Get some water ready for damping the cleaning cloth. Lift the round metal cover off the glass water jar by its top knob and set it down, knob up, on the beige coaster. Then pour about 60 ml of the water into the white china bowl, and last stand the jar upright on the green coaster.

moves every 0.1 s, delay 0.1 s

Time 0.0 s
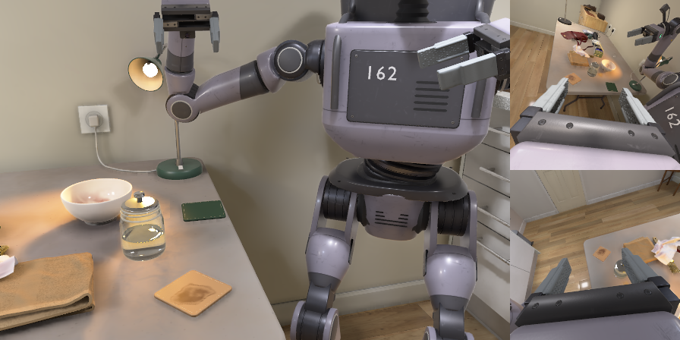C520 R472517471512553416401501486094e459557540 L570523425406533508503484599094e661565421

hold
R500505499
R500513498500500500495
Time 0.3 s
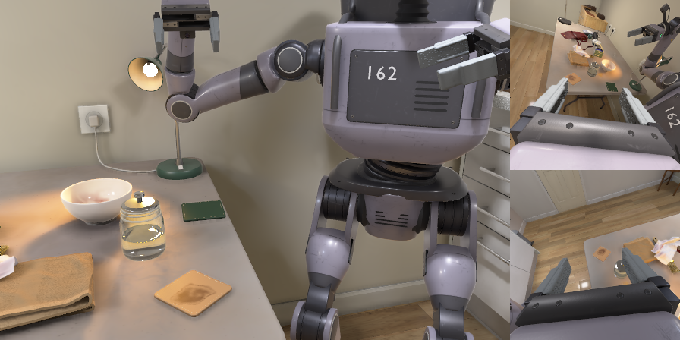C520 R472517471512553416401501487094e459557540 L570523425406533508503484599094e661565421

R499525495
R497537491500500500477e518532507
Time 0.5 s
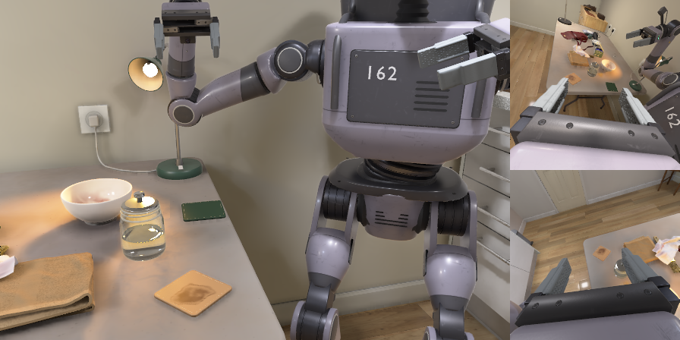C520 R472523470512553416401501487094e461563539 L570523425406533508503484599094e661565421

R495544488e524536510
R492547485500500500460e527537507
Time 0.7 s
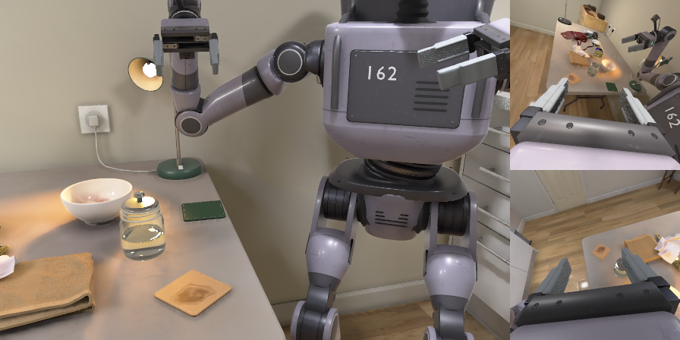C520 R471533467512553416401501487071e467571541 L570523425406533508503484599094e661565421

R488547481500500500481
R485545479500500500493
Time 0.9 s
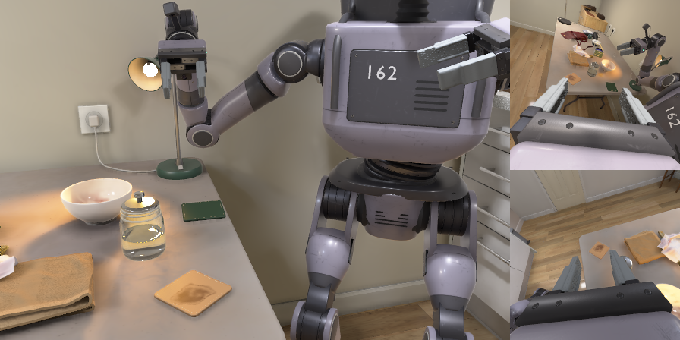C520 R469541465512553416401501486052e470575542 L570523425406533508503484599094e661565421

R484538480503503500500
R485527485509507499500
